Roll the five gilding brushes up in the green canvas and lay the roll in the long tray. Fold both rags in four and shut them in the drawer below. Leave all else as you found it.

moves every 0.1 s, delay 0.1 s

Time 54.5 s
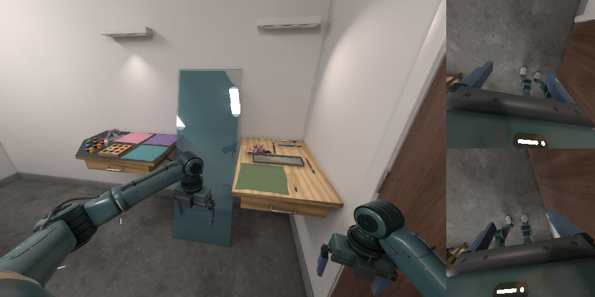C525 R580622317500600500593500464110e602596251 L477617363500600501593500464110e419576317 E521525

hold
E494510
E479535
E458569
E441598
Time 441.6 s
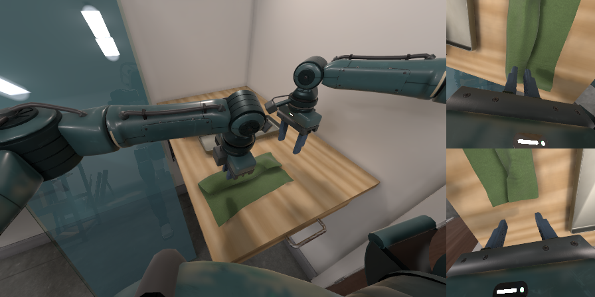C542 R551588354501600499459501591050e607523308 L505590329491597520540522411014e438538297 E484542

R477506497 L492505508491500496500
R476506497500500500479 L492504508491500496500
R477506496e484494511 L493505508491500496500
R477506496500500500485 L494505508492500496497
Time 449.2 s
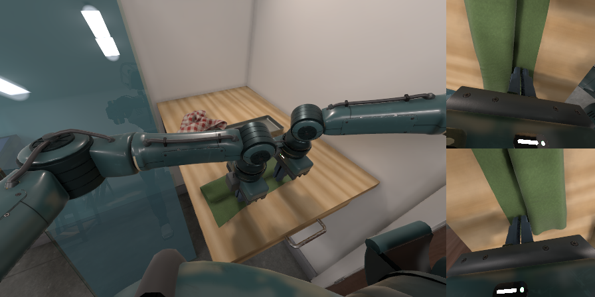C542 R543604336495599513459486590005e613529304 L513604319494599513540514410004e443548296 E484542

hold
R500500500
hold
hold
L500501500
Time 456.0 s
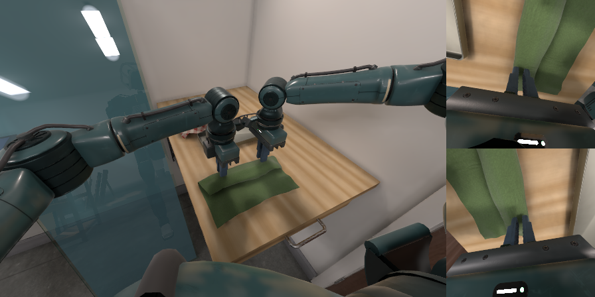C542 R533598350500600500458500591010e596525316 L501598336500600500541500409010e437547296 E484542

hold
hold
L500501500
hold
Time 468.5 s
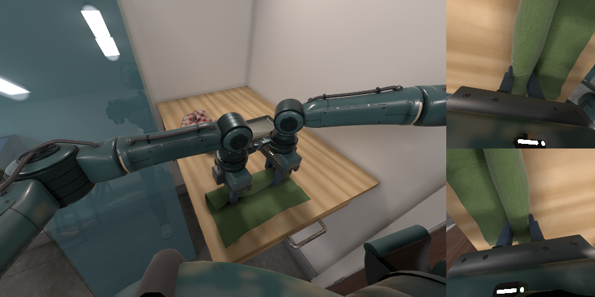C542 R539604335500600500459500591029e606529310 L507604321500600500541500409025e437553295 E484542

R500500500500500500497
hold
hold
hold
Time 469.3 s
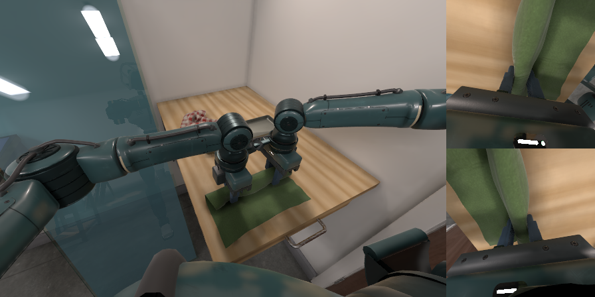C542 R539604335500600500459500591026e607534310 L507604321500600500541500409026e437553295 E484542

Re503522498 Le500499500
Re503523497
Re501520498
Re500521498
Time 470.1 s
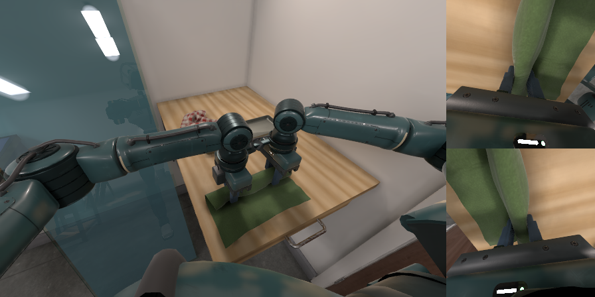C542 R539604335500600500459500591026e608552308 L507605321500600500541500409026e437553295 E484542

Re496523497
Re497519497
hold
hold
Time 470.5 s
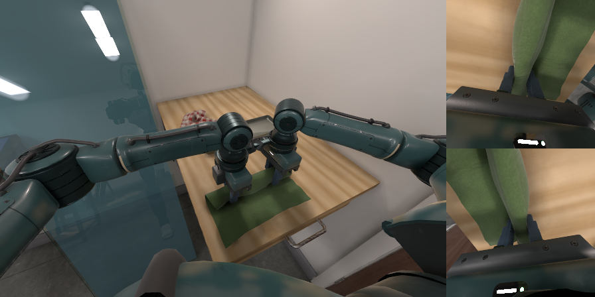C542 R539604335500600500459500591026e607558306 L507604321500600500541500409026e437552295 E484542

R499500500
R498497502502500501500 L499497502502500501500
R496494506504500503500 L497493505504500502500
R493493511508500504500 L494492510508500504500
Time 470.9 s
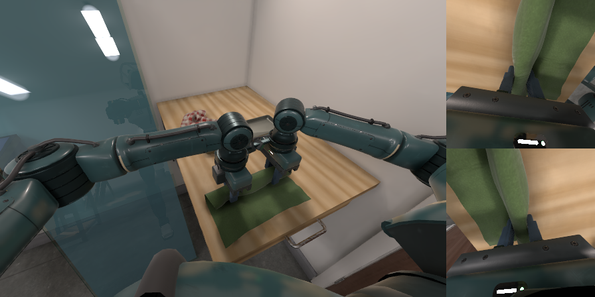C542 R538603336499600503459497591026e607558306 L507603321499600503541503409026e436551295 E484542

R490494515511500505500 L491493515511500505500
R489495517512500505500 L490494517512500505500
R490495517512500506500 L489495518512500506500
R490496517512500506500 L489496518512500506500
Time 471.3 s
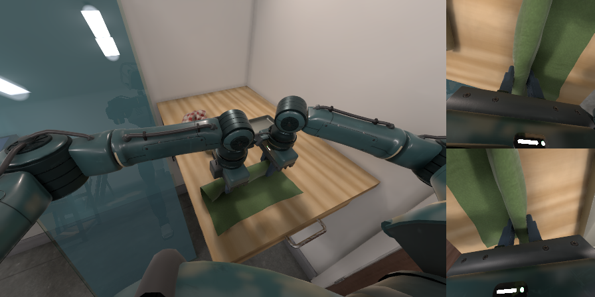C542 R534601342492598519459479589024e608558306 L503600328491598519540521411025e436547296 E484542

R490496517513500506500 L490496517513500506500
R490497517513500506503 L490497516513500505500
R491497516513500506500 L491497516513500506500
R493498515512500505500 L492498515512500506500
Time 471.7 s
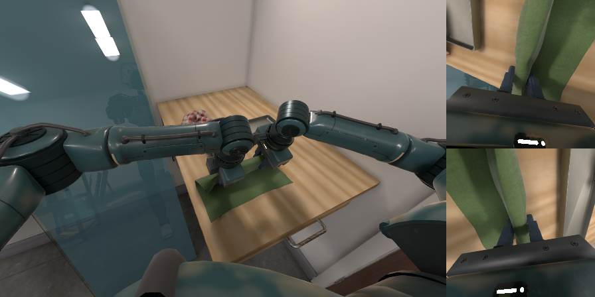C542 R530599349483592536462460583027e609559305 L499599335483592536538540417025e435544296 E484542

R494499514512500506497 L494499514513500506500
R494500513513500506500 L494500514513500505500
R494500513513500506500 L494500514513500505500
R494499514513500506500 L494499514512500506500
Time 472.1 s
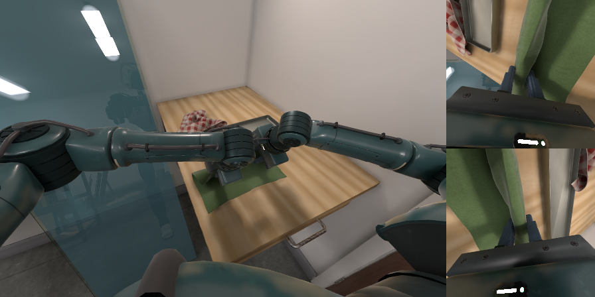C542 R527599355476582552466443574024e611560302 L496599341476582553534558426025e436543296 E484542

R494499514513500506500 L494499513512500506500e507494501
R494499513512500505500 L494498513513500506500
R494499512512500505503 L494499513512501505500
R495502510509500504500 L496502510509501504500
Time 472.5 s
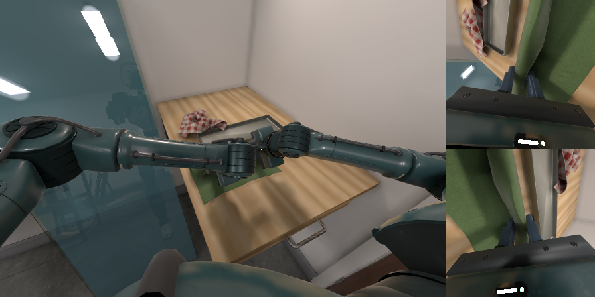C542 R524598361470569566471428563025e612563300 L493598347470569566528573437025e439541297 E484542

R497505508506500503500 L497504507506500503500
R498504505503500502497 L498504504
hold
hold
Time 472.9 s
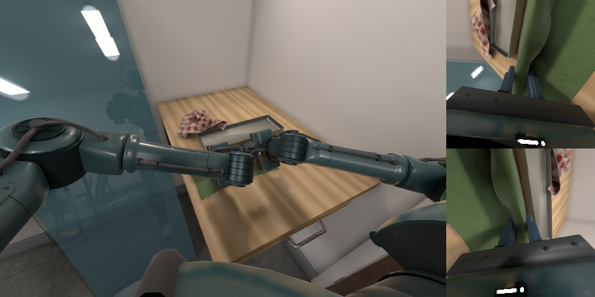C542 R523600363468564570473423559024e612564299 L492599349468564570526577441025e440542297 E484542

hold
hold
hold
R500500500500500500503
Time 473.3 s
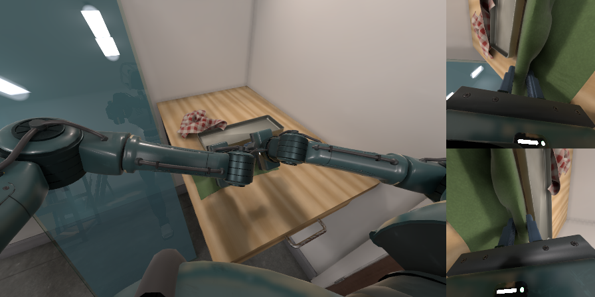C542 R524600363468564569473424559024e612564299 L492599349468564570526577441025e440542297 E484542

hold
R500499501500500500507 L500499501500500500508
R500497502 L499498502
R500495503500501500515 L499497503500500499523
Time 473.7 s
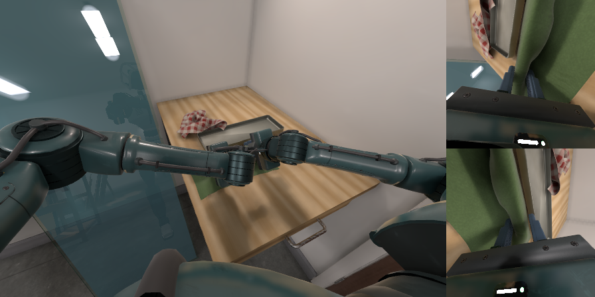C542 R524599363468564570473423559034e611564299 L492599349468564570526577441033e439542297 E484542

R499494504 L498495504
R499494503500500500517 L499494503500500500518
R500494499 L500494500
R503496494500500499503 L503495495500500500504
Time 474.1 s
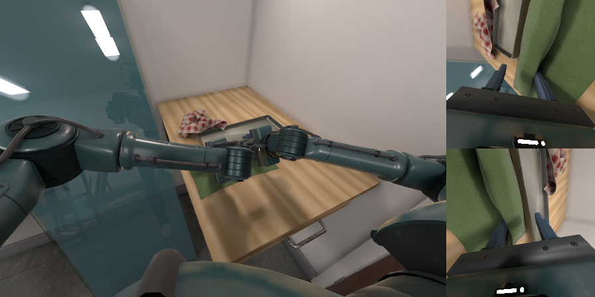C542 R523597364468564570473424559060e611564300 L492597350469565570526576441060e439540297 E484542

R505498489499500499500 L505497489499500499500
R506500486498500499500 L507500486498500499500
R506500485498500499500 L507501484498500499500
R507499485497500499503 L507499485497500499500
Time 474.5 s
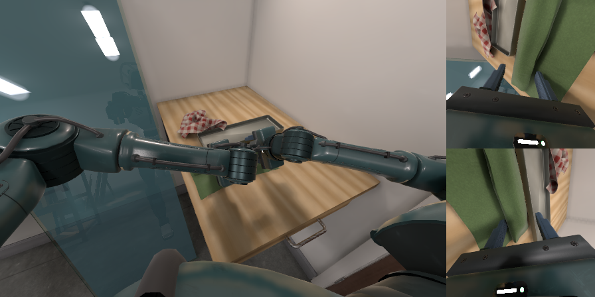C542 R526596359469566568472425560061e614562298 L494596345469566568527575440062e439541297 E484542

R507496485494500497500 L506496485494500497500
R506494487490500496500 L505494487491500496503
R504493491488500495500 L504493490488500495500
R503493495487500494500 L503493494487500494500e494494500
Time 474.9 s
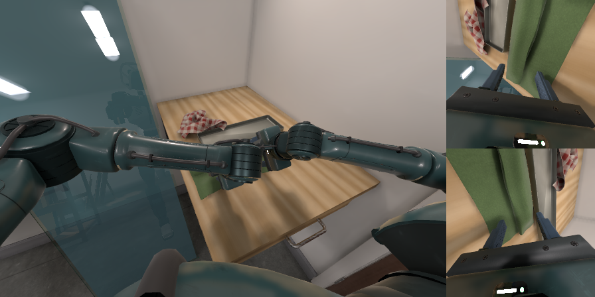C542 R528594354473576560469435569064e614559299 L497594339473576560531566431065e438540297 E484542

R501492497486500493500 L502492497486500494500e493495500
R500492498485500493503 L500491499485500494500
R500492499485500493500 L500492499485500493500
R500493500485500493500 L500494500485500493503
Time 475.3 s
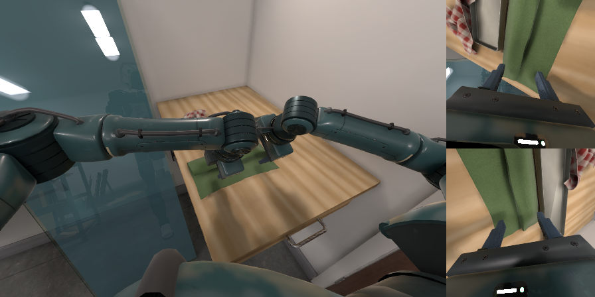C542 R529590353481589542463454581067e608557306 L497590338481589542536546419065e435539296 E484542

R499498502485500493500 L499499502485500493500
R498502504485500494500 L499502504485500493500
R498504504485500493500 L498504505485500493500
R498503504485500493503 L498504504485500494500
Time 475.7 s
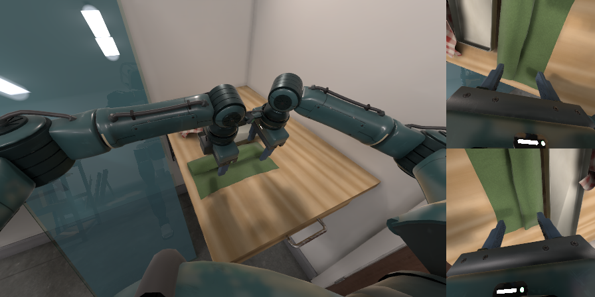C542 R528590354490597522460476588067e599557313 L496590340491597522540524411068e434541296 E484542

R498503504486500493500 L498503504486500494500
R498502504487500494500e480494513 L499502504487500494500
R499502503489500495500e485491510 L499502503489500495503
R499501502493501497500 L499501502493500497500
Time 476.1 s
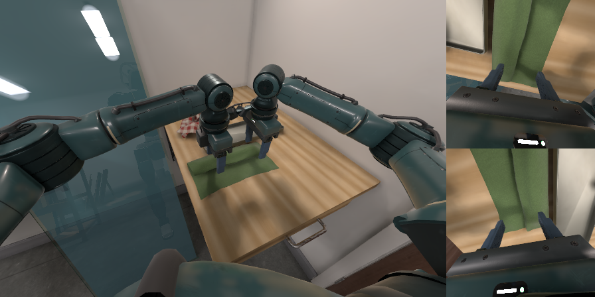C542 R527592355499600503458497591070e591556318 L496592341499600503541503409070e436544296 E484542

R500501501
hold
hold
hold
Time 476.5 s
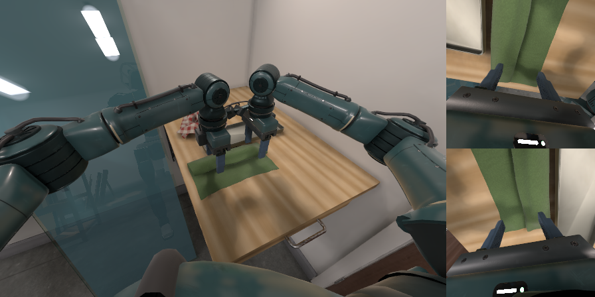C542 R527592356500600500459500591070e590555319 L496592341500600500541500409071e436544296 E484542

hold
R502500499500503500497e503494500 L499500498500496500497
R503501498500508500493e507489499 L499501496500491500492
R505502497500514500500 L498502493500486500500
R507503496500518500494 L498502492500482500495
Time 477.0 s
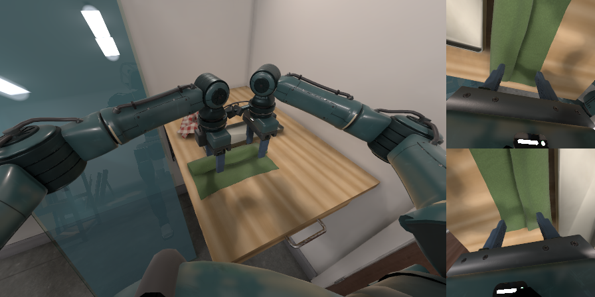C542 R528592355500600500466500594063e592552319 L495592340500600500548500413063e435545296 E484542

R508503495500519500500 L497502491500480500500
R509502495500519500495 L498503491500480500494
R509502495500520500500 L497503491499481500500
R508503495500520500495 L497503490499481500495e494502499
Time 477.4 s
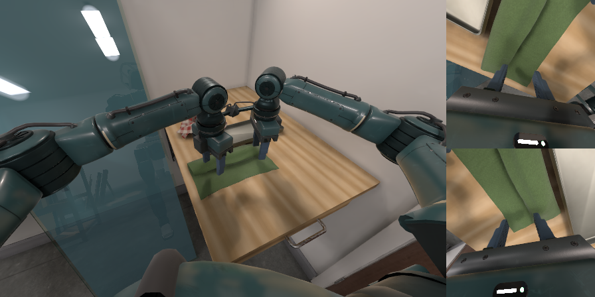C542 R532593353500600500493500600052e596553317 L494594337500600501571500430052e432547295 E484542

R507503495500519500500 L498502490500481500500e494501499
R508503495500519500497 L498502491500480500497e493503498
R508503495500519500500 L498503491500480500500e493503498
R506504496500519500500 L498504492500481500500
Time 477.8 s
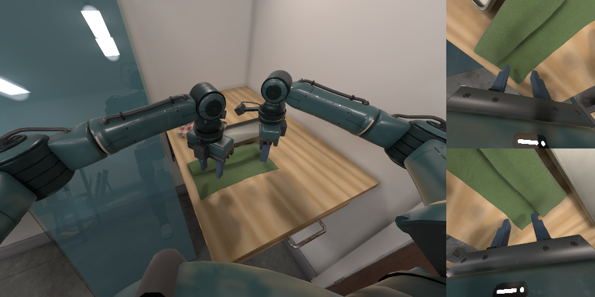C542 R535595351500600500522500598044e599554314 L493595333500600500588500453044e429548295 E484542

R505505496500520500500 L498504492500481500500
R505505497500520500496 L498505493499480500497
R505505497500519500500 L499505493499480500500
R505504496500519500500 L499505494500481500500
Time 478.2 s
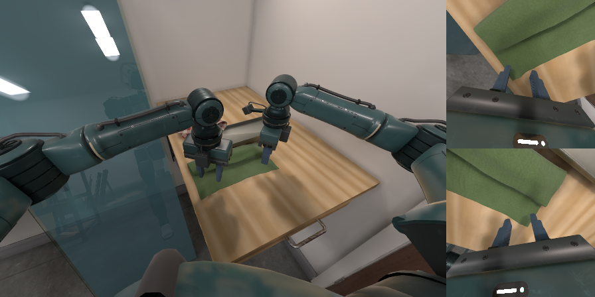C542 R537596350500600500546500589040e601555313 L493596330500600500597500476041e427550294 E484542

R505505496500519500500 L499505494500481500500
R505505496500519500497 L499505493500481500496
R505505496500520500500 L499505493500481500500
R505505496500520500500 L499505493500480501500
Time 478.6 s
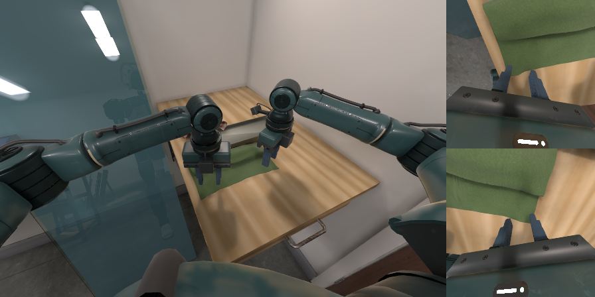C542 R539599348500600500571500570037e603556310 L492599326500600500600500507037e425553293 E484542

R505506497500519500500 L499506494500480501500
R505506497500518500500 L499507494500481500500
R503507498500515500500 L499508495500485500500
R501509499500512500497 L500508497500489500500
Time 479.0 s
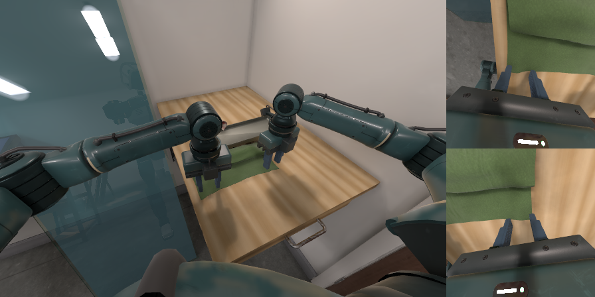C542 R541601346500600500587500548037e605557309 L492601324500600500594500535037e424556292 E484542

R500506500500506500497 L500506499500494500500
hold
R500500499 L500500500
hold
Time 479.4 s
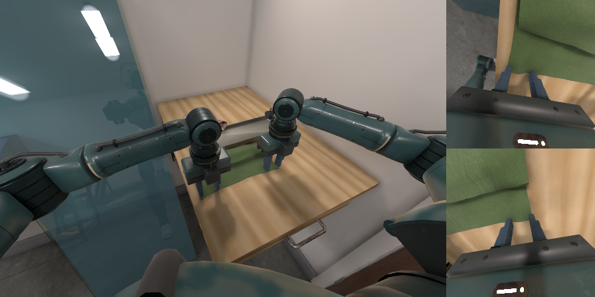C542 R541603346500600500591500541034e605558308 L492603323500600500591500542037e424557292 E484542

hold
hold
R500502500 L500501499
R501503499 L501503498
R501504499 L501504498
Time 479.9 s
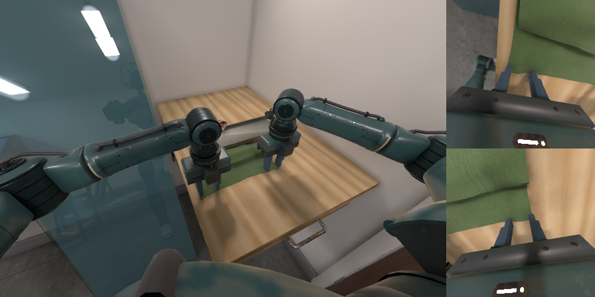C542 R541604346500600500591500542034e605558308 L492603323500600500591500541037e424557292 E484542

R501503499e501497500 L501503499
R500502500
L500501500
R500500500
